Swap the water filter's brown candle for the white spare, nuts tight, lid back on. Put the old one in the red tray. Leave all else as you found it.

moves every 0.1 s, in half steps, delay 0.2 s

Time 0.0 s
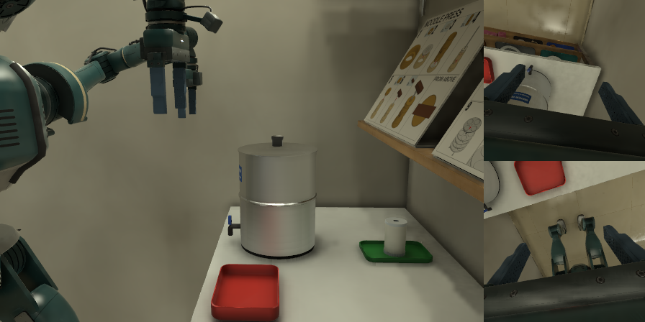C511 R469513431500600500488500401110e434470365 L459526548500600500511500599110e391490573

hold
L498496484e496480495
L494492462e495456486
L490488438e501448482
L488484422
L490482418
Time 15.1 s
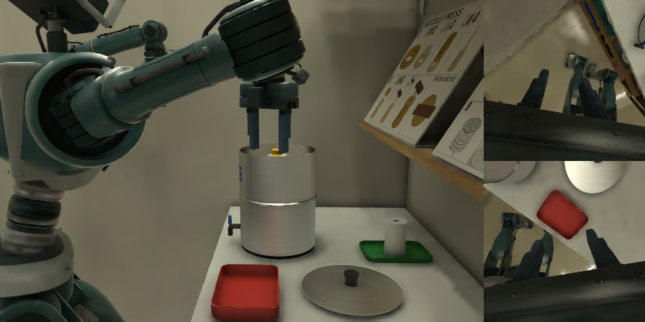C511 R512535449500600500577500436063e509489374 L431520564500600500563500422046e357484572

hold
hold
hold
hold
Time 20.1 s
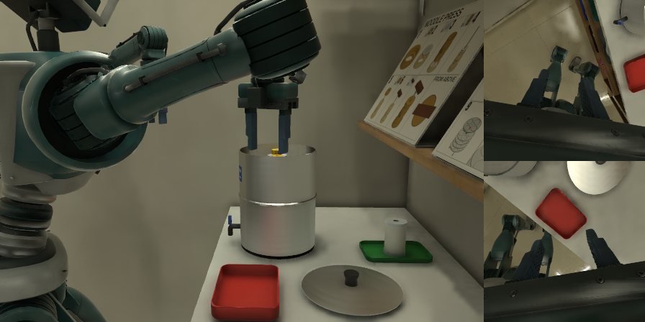C511 R512535449500600500579500439063e511488373 L442529524500600498573499432046e389492576

hold
Le498492497
hold
hold
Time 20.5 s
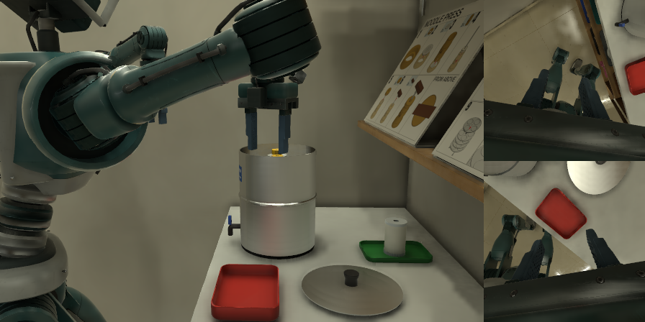C511 R512535449500600500579500439063e511488373 L442529524500600500573500432046e390491576

L529502496
L562506490
L585510485
L597510484
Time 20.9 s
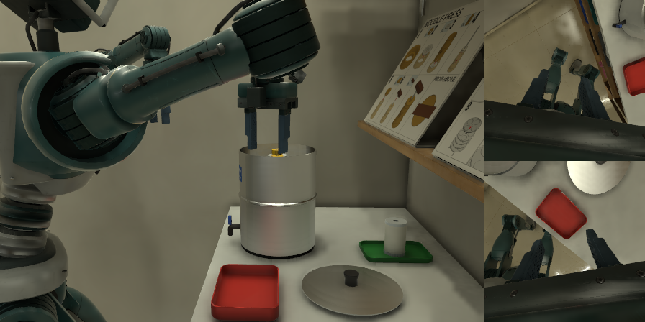C511 R512535449500600500579500439063e511488373 L448529524500600500573500432046e395490575

L601510483
L601510483e580494467
L601510483e576492462
L601510483
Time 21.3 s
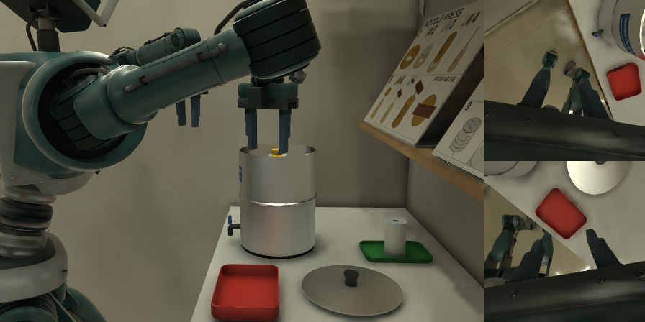C511 R512535449500600500579500439063e511488373 L467531521499600500573500432046e409490571

L601510483500502497500
L603510484
L603510484
L601510483
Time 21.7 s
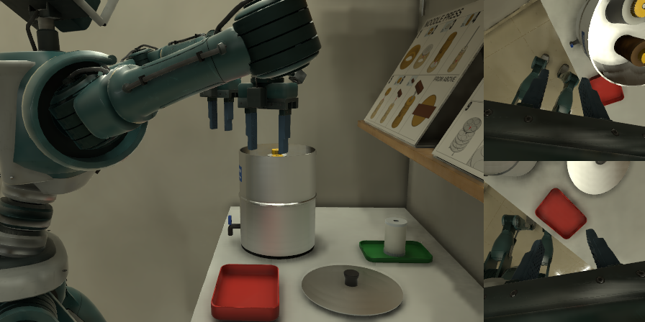C511 R512535449500600500579500439063e511488373 L491534517500600500573500431046e430490559

L601508483e564502428
L597508484
L584506486
L567506490
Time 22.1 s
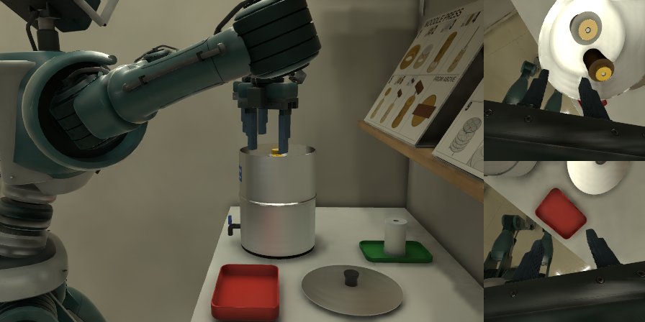C511 R512535449500600500579500439063e511488374 L512536513499600500573500431046e444491544

L538502494
L513500498
hold
hold
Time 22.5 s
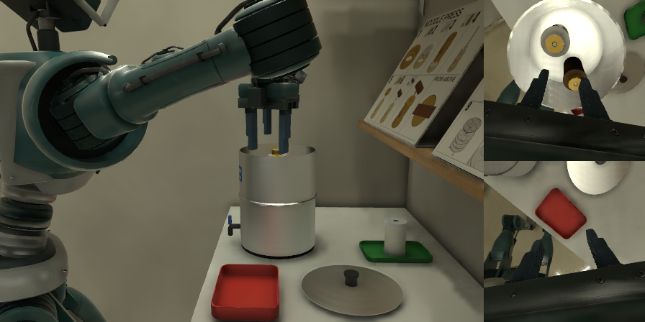C511 R512535449500600500579500439063e511488373 L521537512499600500573500431046e450493535

L500512473
L500528446
L499544444
L500554463e509520491
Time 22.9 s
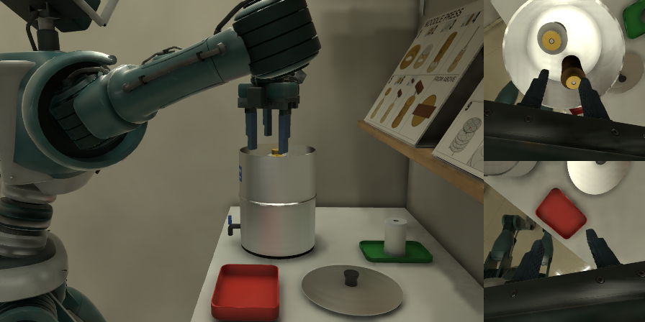C511 R512535449500600500579500439063e511488373 L521539506500600500573500431046e452494533

L499554481
L500544493
L500526500
hold
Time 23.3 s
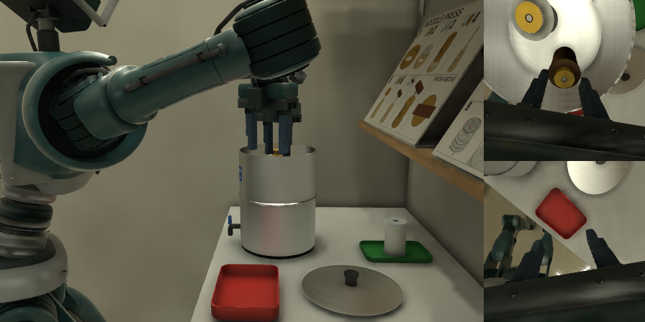C511 R512535449500600500579500439063e511488373 L521550501500600500573500431046e453499532

hold
L500500500
L500500500500500500491
hold
hold
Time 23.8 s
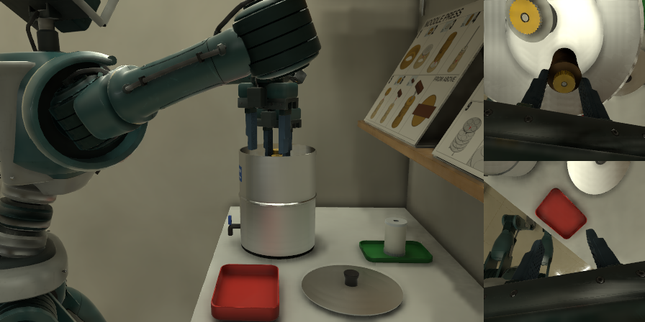C511 R512535449500600500579500439063e511488373 L521551501500600500573500431041e453499532

hold
L500500500500500500480
hold
hold
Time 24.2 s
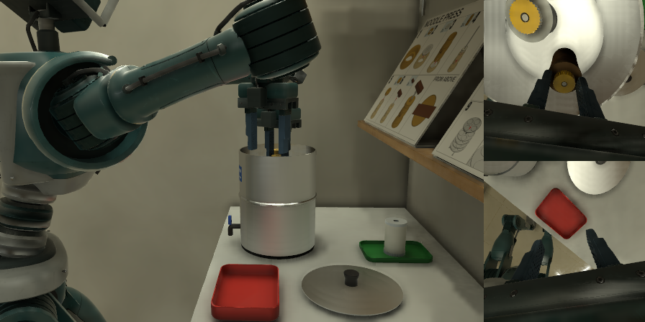C511 R512535449500600500579500439063e511488373 L521551501500600500573500431030e453499532

hold
L500500500500492500500
L500500500502452499500
L500500500502408499500e499492498
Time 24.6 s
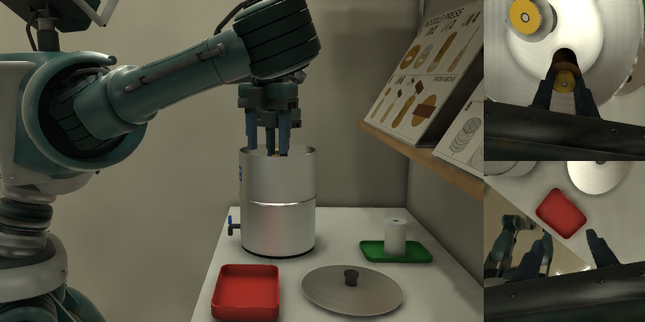C511 R512535449500600500579500439063e511488373 L521551501500600500574500433029e453499532

L500500500500388500500
L500500500500386500500
L500500500500384500500e499492498
L500500500500382500500
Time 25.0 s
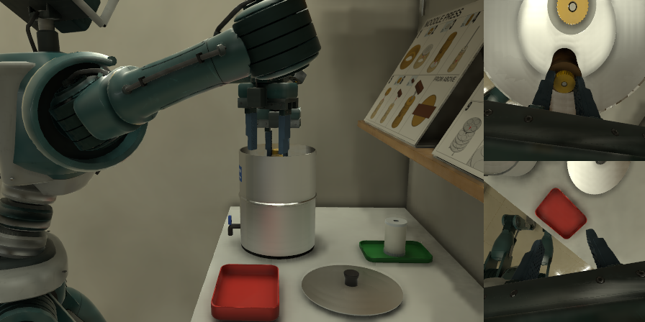C511 R512535449500600500579500439063e511488373 L521551501500600500600500501029e453498532

L500500500502384499500
L500500500502384499500e499490498
L500500500502384499500
L500502500502384499500
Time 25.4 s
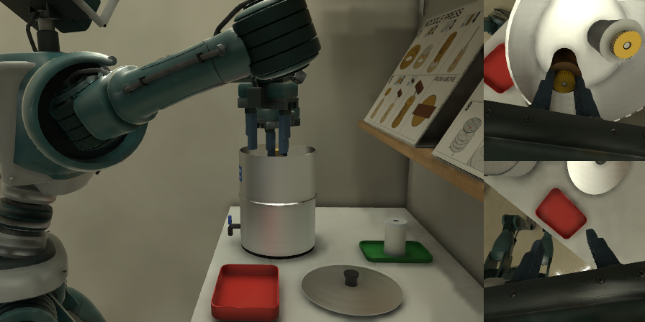C511 R512535449500600500579500439063e511488373 L521551501500600500564500577029e453497532

L500502500502384499500e498488497
L500502500502384499500
L500502500502384499500
L500502500502384499500e499492498
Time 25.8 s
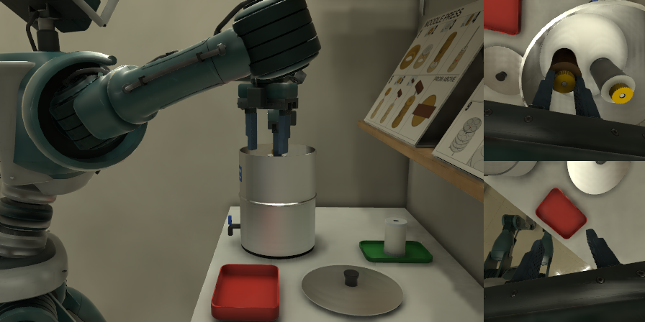C511 R512535449500600500579500439063e511488373 L521551501500600500484500599029e452495531

L500502500502382499500
L500502500501382502500e498488494
L498502501500384500500
L498502501500384500500
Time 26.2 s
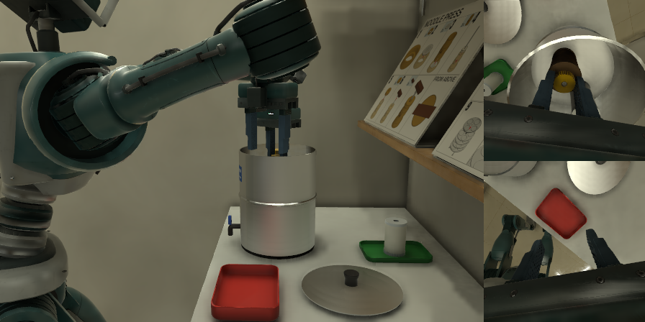C511 R512535449500600500579500439063e511488373 L521551501500600500415500552029e452493531

L498502501501384502500e498488494
L498502501501384502500
L498502501501384502500
L498502501501390502510e499486491
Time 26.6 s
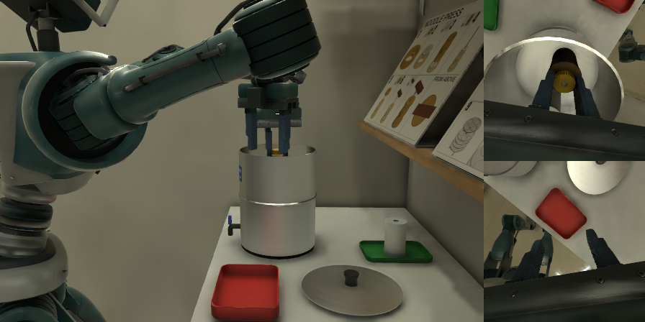C511 R512535449500600500579500439063e511488373 L521551501500600499405500470029e452490530

L498502501501430502508
hold
L500498500500496500500
hold
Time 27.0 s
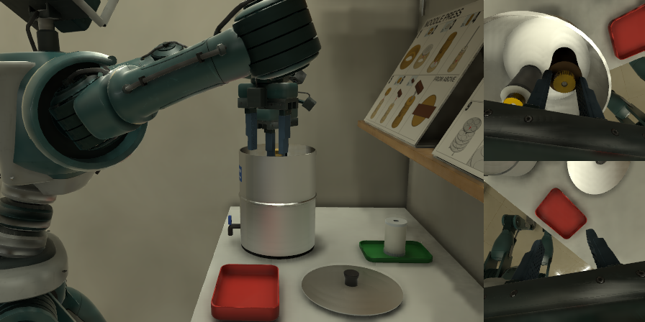C511 R512535449500600500579500439063e511488373 L521551501500600500433500426037e452488529

hold
hold
L500500500500550500500
L500500500500600500500
L501500502500618500500e504514505
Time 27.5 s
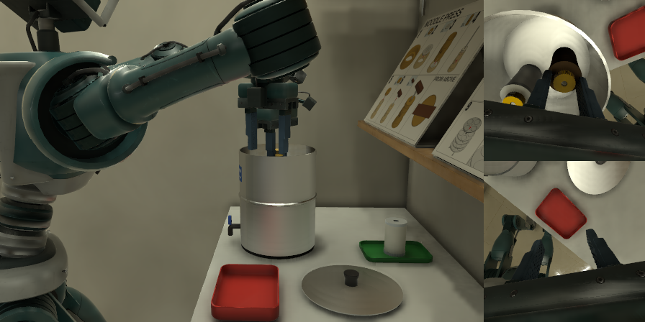C511 R512535449500600500579500439063e511488373 L521551501500600500424500436037e452489529

L500500500500618500500
L502500499500620500500e502512503
L500502500498620501500
L500500500498620501500e501508502
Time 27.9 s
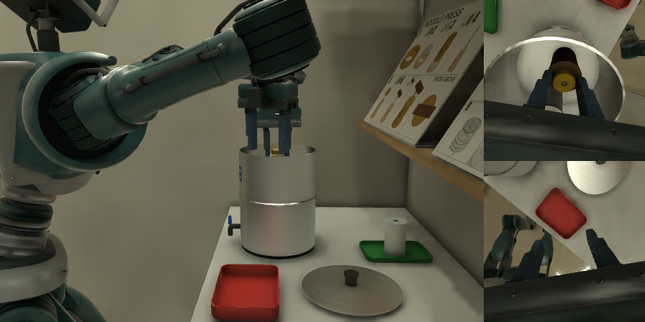C511 R512535449500600500579500439063e511488373 L521551501500600500402500518037e452492531

L500500500500620500500
L500500500500620500500
L500500500500620500500e502510503
L501500502500620500500
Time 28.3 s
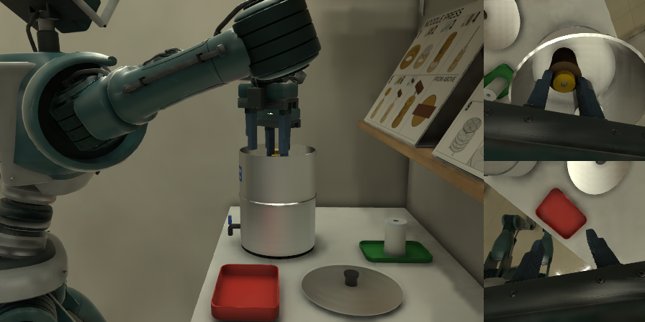C511 R512535449500600500579500439063e511488373 L521551501500600500452500588037e452495531

L500500500500620500500e503504500
L500500500501620502500
L500500500500620500500
L500502500500620500500e500506503
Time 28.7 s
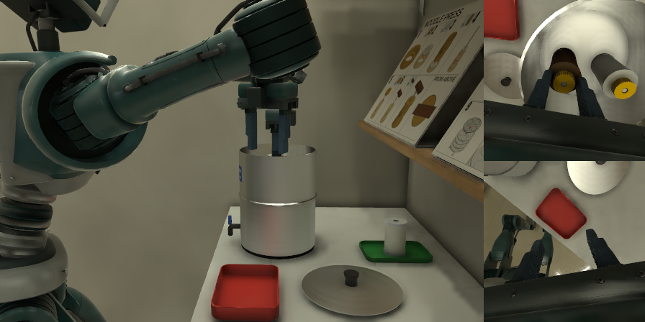C511 R512535449500600500579500439063e511488373 L521551501500600500537500593037e453496532

L500500500500620500500
L500498497501620502500
L500500500501620502500e502506499
L500500500500618500500
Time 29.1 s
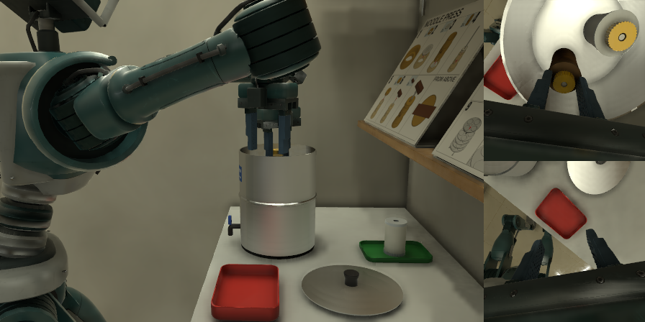C511 R512535449500600500579500439063e511488373 L521551501500600500596500529037e453498532

L500500500498618501500
L500500500498620501500e500502500
L500500500500620500500
L500500500500620500500
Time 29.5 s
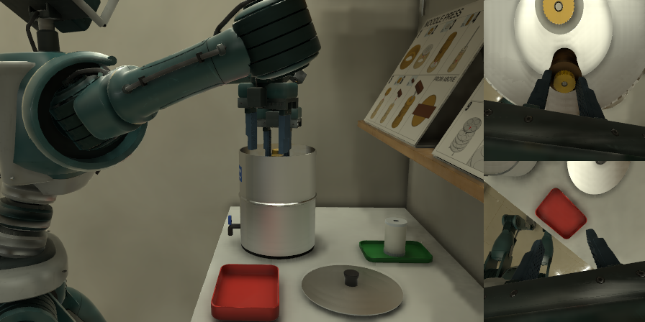C511 R512535449500600500579500439063e511488373 L521551501500600500589500455037e453499532

L500500500500620500500
L500500500500620500500e501504502
L500500500500612500480
L500500500500570500500
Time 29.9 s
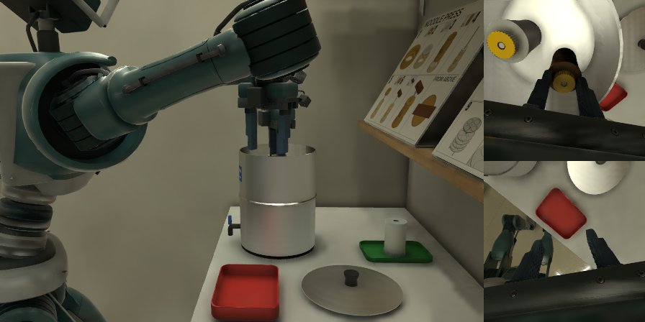C511 R512535449500600500579500439063e511488373 L521551501500600500521500402037e453500533

L500502500500526500500
hold
L500500500500492500500
L500500500500452500500e500492497
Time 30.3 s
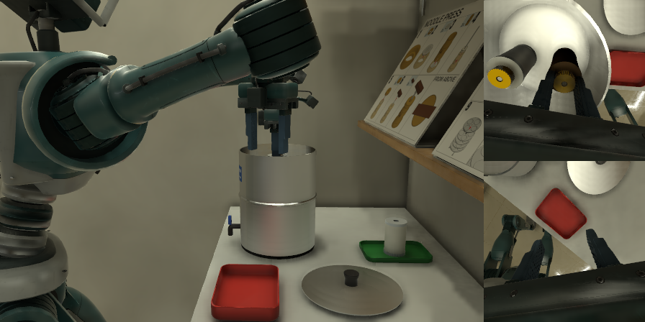C511 R512535449500600500579500439063e511488373 L521551501500600500479500402029e453501533

L500500500500406500500
L500500500500384500500
L500500500500380500500e499492498
L500500500500380500500
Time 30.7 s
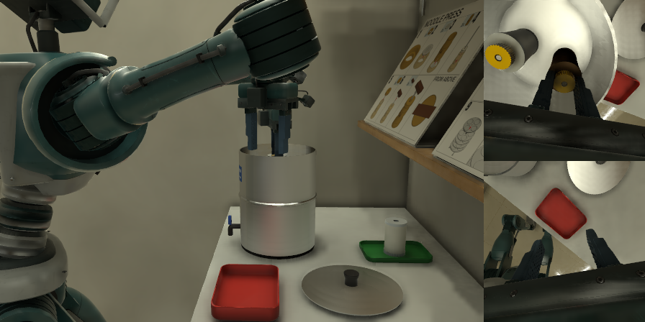C511 R512535449500600500579500439063e511488373 L521551501500600500535500406029e453500532

L500500500500380500500
L500500500502380499500e499492498
L500500500502380499500
L500500500502380499500
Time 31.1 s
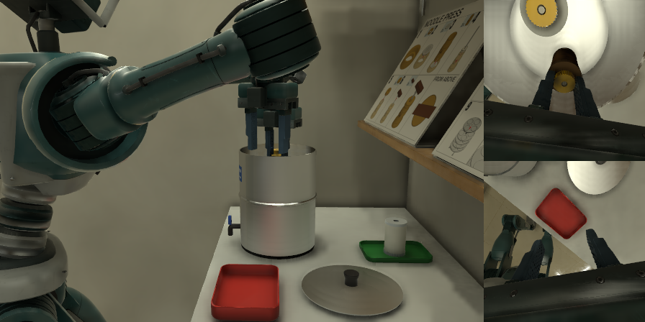C511 R512535449500600500579500439063e511488373 L521551501500600500595500468029e453499532

L500500500502380499500e499492498
L500500500502380499500
L500500500502380499500
L500500500502380499500e497492500
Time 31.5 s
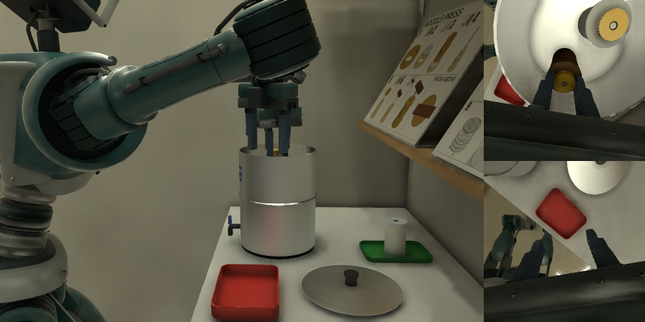C511 R512535449500600500579500439063e511488374 L521551501500600500585500553029e453497532

L500500500502380499500
L500500500502380499500e499490498
L500500500502380499500
L500500500502380499500e498486497
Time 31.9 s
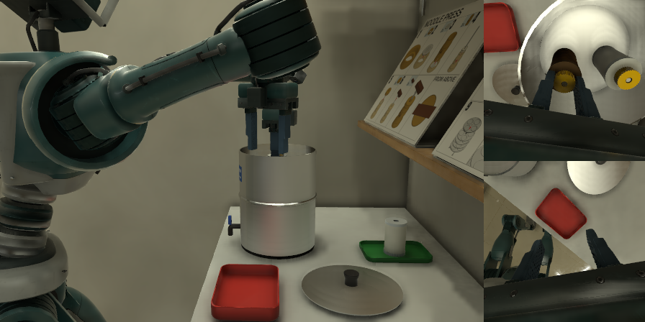C511 R512535449500600500579500439063e511488373 L521551501499600500513501599029e453496531

L500500500502380499500
L500500500502380499500
L500500500503380500500e498486494
L500502500503380500500
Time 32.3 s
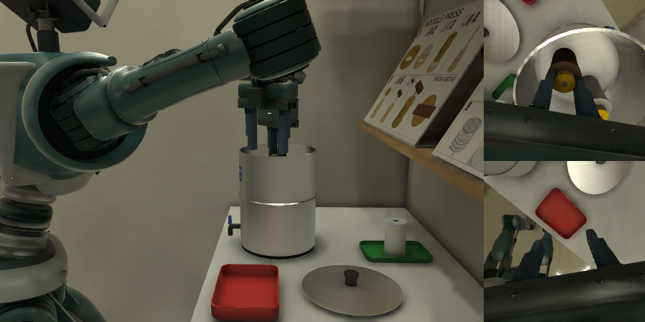C511 R512535449500600500579500439063e511488373 L521551501500600499439501580029e452494531

L500502500503380500500
L500502500500380500500e499490496
L500502500500380500500
L500502500500380500500e498486494
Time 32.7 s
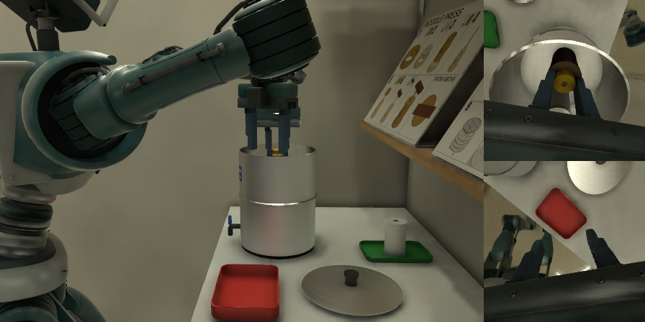C511 R512535449500600500579500439063e511488373 L521551501500600500400500493029e452491530

L498502501500388500510
L498502501500430500508
L501502502500474500500
hold
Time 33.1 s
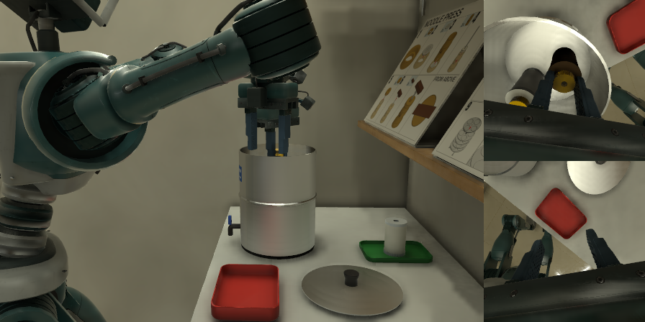C511 R512535449500600500579500439063e511488373 L521551501500600499431500427039e452489529

hold
hold
L499498498500550500500
L499498498500598500500e501504502
L499498498500618500500
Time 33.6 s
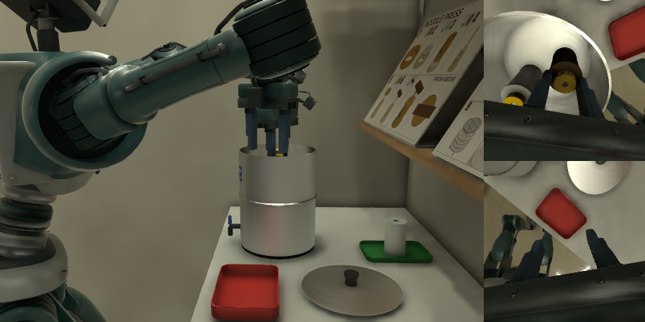C511 R512535449500600500579500439063e511488373 L521551501500600500430500429037e452490530

L500498500500620500500
L500500500500620500500e504514505
L500502500500620500500
L500500500500620500500e502510503
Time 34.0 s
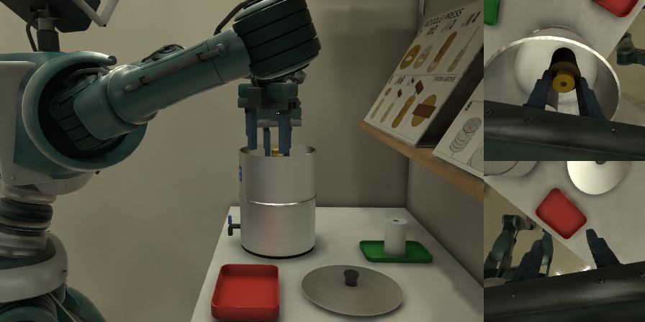C511 R512535449500600500579500439063e511488373 L521551501500600500400500507037e452492531

L500500500498620501500
L500500500500620503500e502508499
L501500502501620502500
L500500500500620500500
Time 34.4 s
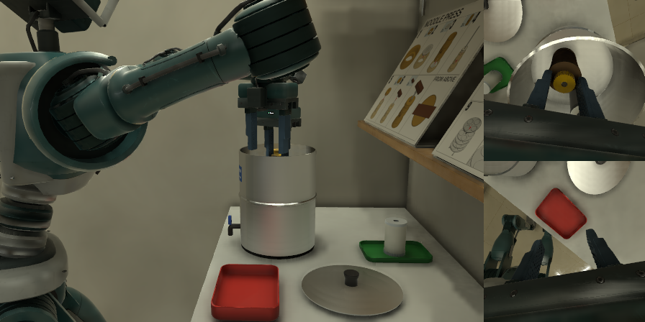C511 R512535449500600500579500439063e511488373 L521551501500600499442500582037e452494531

L500500500500620500500e500506503
L500500500500620500500
L500498500500618500500
L500500500498618501500e501506502
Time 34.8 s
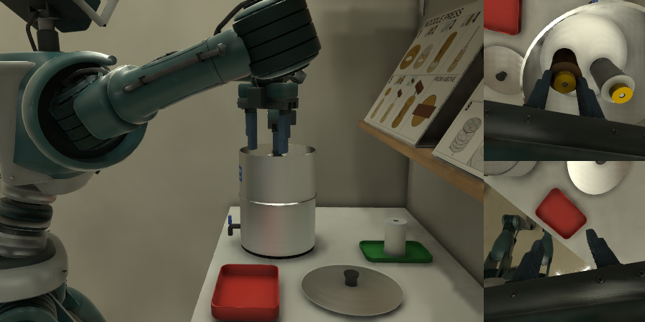C511 R512535449500600500579500439063e511488373 L521551501500600500516500599037e453496531

L500500500500620500500
L500500500500620500500
L500502500500620500500e501506502
L500502500500620500500
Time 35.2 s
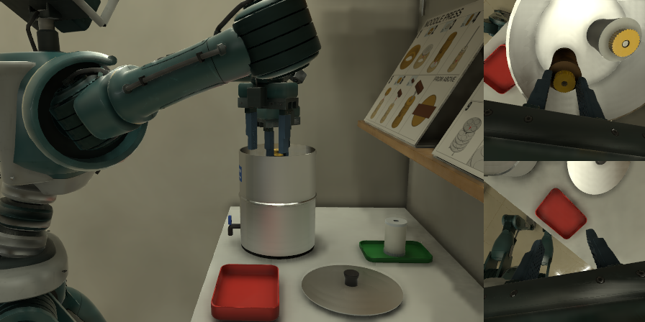C511 R512535449500600500579500439063e511488373 L521550501500600500592500540037e453498532

L500498500500620500500
L500500500500620500500e503506500
L502500499500620500500
L500500500500620500500e502500499
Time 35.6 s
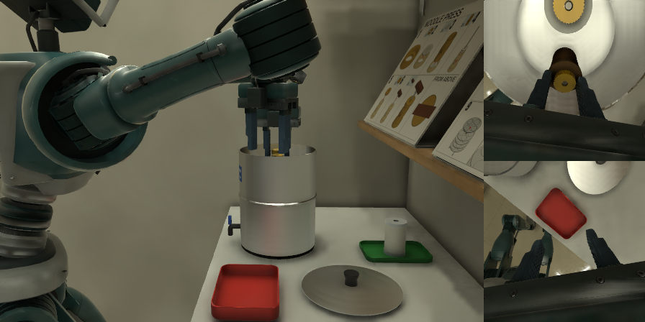C511 R512535449500600500579500439063e511488373 L521550501500600500589500454037e453499533

L500500500500620500500
L500500500500618500500
L499500498500610500480
L500500500501570502500e500498497
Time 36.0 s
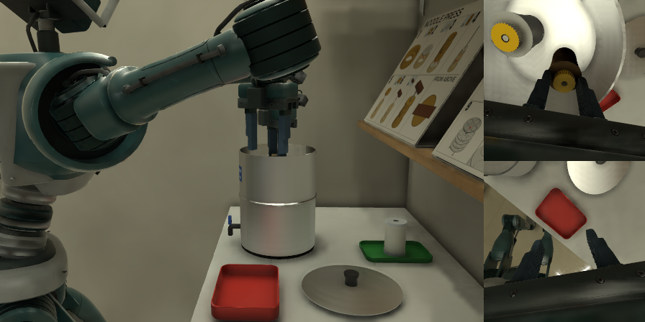C511 R512535449500600500579500439063e511488373 L521551501501600500531500405037e453500533

L500500500500528500500
hold
L502500499500492500500
L502500499500450500500
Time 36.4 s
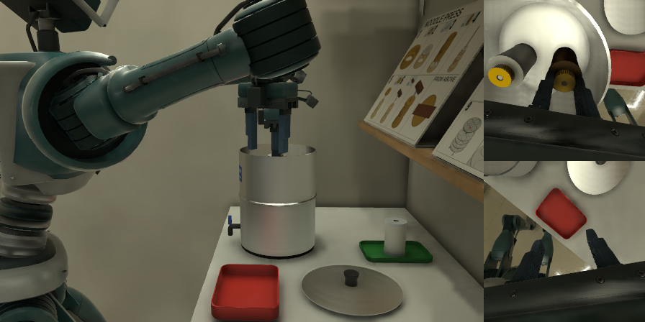C511 R512535449500600500579500439063e511488374 L521551501500600500478500402029e453500533

L502500499500406500500
L502500499500384500500e499492498
L502500499500378500500
L502500499502378499500
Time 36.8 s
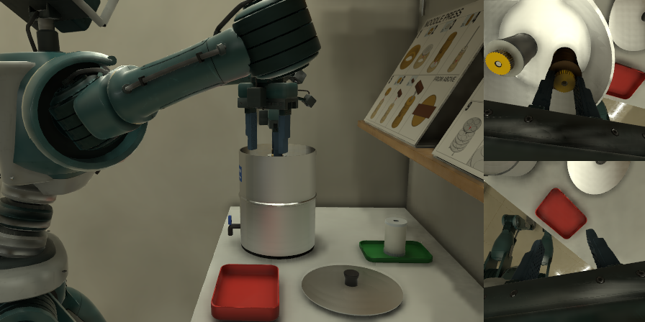C511 R512535449500600500579500439063e511488373 L521551501500600500513500401029e453500533

L502500499502380499500e499496498
L500500500500380500500
L500500500500380500500e499490498
L500500500502380499500
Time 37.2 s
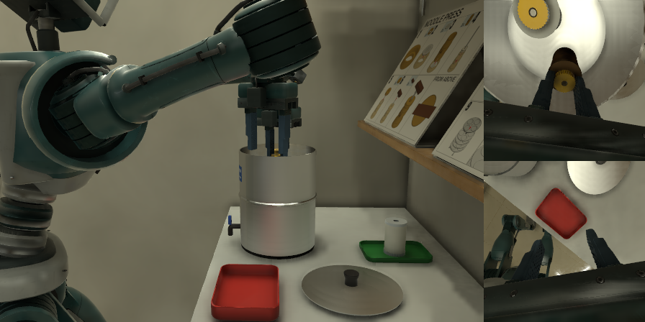C511 R512535449500600500579500439063e511488373 L521551501500600500590500457029e453499532

L500500500502380499500
L500500500500380500500e499494498
L500500500500380500500
L498500501502380499500e499488498
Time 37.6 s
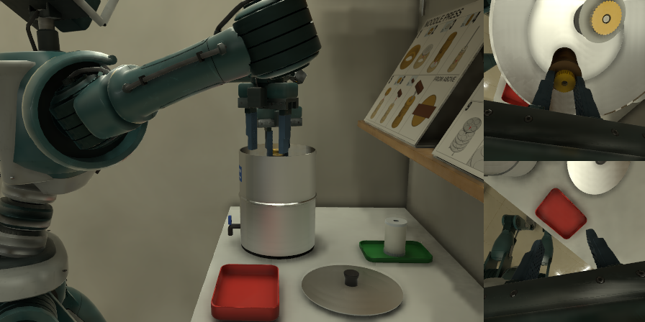C511 R512535449500600500579500439063e511488373 L521551501500600500590500543029e453497532

L498500501502380499500
L497500500502380499500
L497500500502380499500e499490498
L497500500500380500500
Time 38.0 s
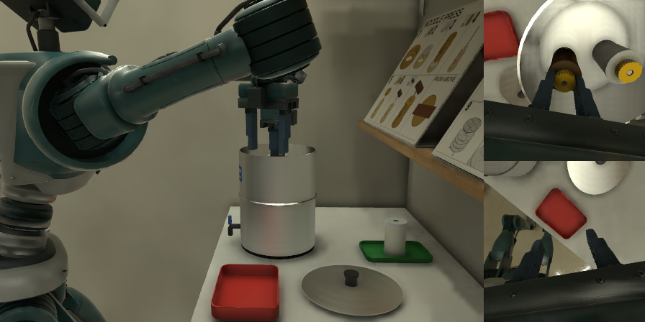C511 R512535449500600500579500439063e511488373 L521550501500600500524500597029e453496532

L497500500500380500500e499484496
L497500500501380502500
L499500498501380502500
L499500498501380502500
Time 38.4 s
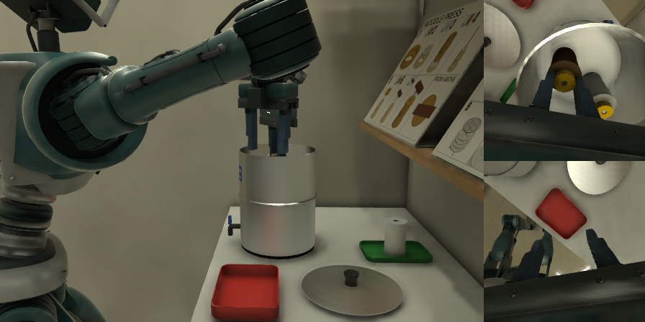C511 R512535449500600500579500439063e511488373 L521550501500600500449500586029e452494531

L499500498500380500500e499486496
L499500498501380502500
L499500498501380502500
L499500498500380500500e498486494
